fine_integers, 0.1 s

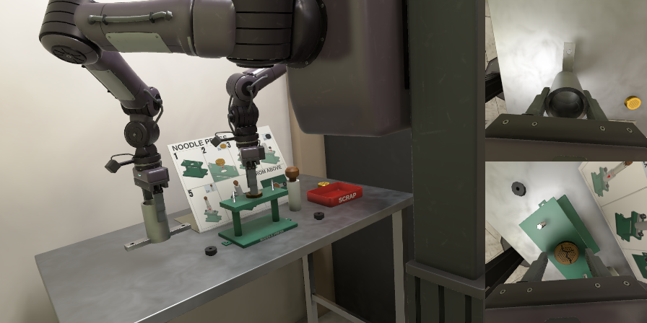R 472 -12 138, 0 0 -100, 86 -51 0, 67. L 508 269 132, 0 0 -100, 100 -1 0, 58. Base. Camera -364 579 421, 81 -55 -20, -58 -81 -11
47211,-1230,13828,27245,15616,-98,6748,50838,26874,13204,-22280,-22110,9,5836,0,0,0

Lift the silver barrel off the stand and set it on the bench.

47168,-1376,12626,27230,15658,-26,6748,50851,26892,9537,-22304,-22115,-29,4009,3,-9,0
